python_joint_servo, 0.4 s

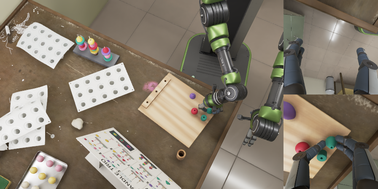R joints -30 28 50 -38 -91 -70, 567 -19 27, 0 1 -100, -23 97 1, 23, tips 0 -20 145, 12 19 146, -12 20 147. L joints -5 46 30 4 -116 6, 627 164 93, 0 0 -100, -100 0 0, 126, tips 0 75 145, 12 -74 147, -12 -74 147. Torso joints 691. Camera 1074 -136 1357, -35 -16 -92, -28 96 -6
right.servo_j([-0.520, 0.495, 0.868, -0.656, -1.580, -1.217])
right.gripper.move(0.023)
right.move_thumb(0.000, -0.020, 0.145)
right.move_index(0.012, 0.019, 0.146)
right.move_middle(-0.012, 0.020, 0.147)
left.servo_j([-0.093, 0.796, 0.532, 0.067, -2.022, 0.103])
left.gripper.move(0.126)
left.move_thumb(0.000, 0.075, 0.145)
left.move_index(0.012, -0.074, 0.147)
left.move_middle(-0.012, -0.074, 0.147)
torso.move(0.691)

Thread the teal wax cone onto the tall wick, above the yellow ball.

right.servo_j([-0.428, 0.320, 1.261, -0.678, -1.695, -1.425])
right.gripper.move(0.007)
right.move_thumb(0.000, -0.015, 0.144)
right.move_index(0.012, 0.015, 0.146)
right.move_middle(-0.012, 0.014, 0.145)
left.servo_j([-0.093, 0.795, 0.535, 0.067, -2.023, 0.104])
